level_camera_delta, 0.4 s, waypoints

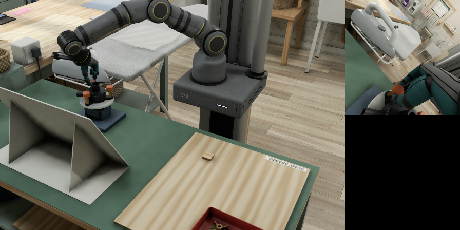R -289 677 1301, 0 100 1, 43 0 90, 11, tips 13 22 104, 13 54 105, 5 38 52. Base. Camera 811, 0 53 85, 100 -1 0

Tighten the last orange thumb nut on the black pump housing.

R500499500500493500498t500500500i500500500m500500501 B500500500
